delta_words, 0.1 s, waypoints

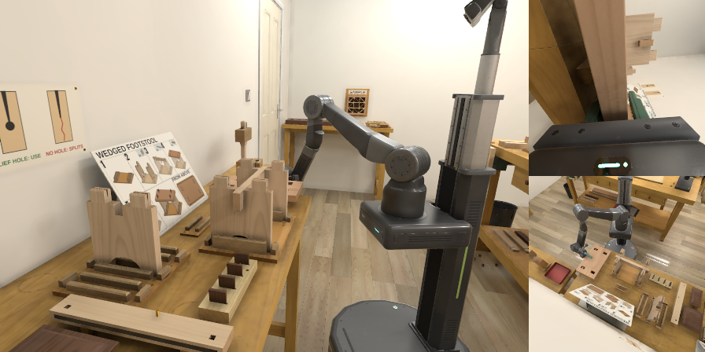R 6 400 1282, -41 -1 -91, 1 -100 0, 42. Base. Camera 441, 0 27 96, 100 -1 0

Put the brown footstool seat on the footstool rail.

R away 1 cw 1 close 40 B500500500
